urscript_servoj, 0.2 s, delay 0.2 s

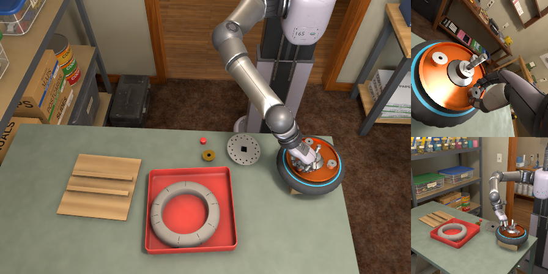R joints 100 31 68 70 -54 -47 -40, 602 -50 121, -1 -2 -100, 43 90 -2, 18, tips 12 25 104, 20 57 104, 5 55 105, -8 34 53. Torso joints 831. Base. Camera 1128 -301 984, -58 -3 -81, -5 100 0
servoj([1.7419, 0.5455, 1.1894, 1.2171, -0.9345, -0.8255, -0.6986])
rq_move(197)
set_thumb([0.012, 0.025, 0.104])
set_index([0.020, 0.057, 0.104])
set_middle([0.005, 0.055, 0.105])
set_ring([-0.008, 0.034, 0.053])
set_torso([0.831])
set_base([0.000, 0.000, 0.0000])

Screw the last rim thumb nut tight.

servoj([2.1965, 0.2599, 0.5142, 1.5481, -1.3159, -0.3347, 0.7864])
rq_move(246)
set_thumb([0.015, 0.041, 0.099])
set_index([0.019, 0.049, 0.103])
set_middle([0.005, 0.046, 0.102])
set_ring([-0.008, 0.034, 0.050])
set_torso([0.830])
set_base([0.000, 0.000, -0.0001])
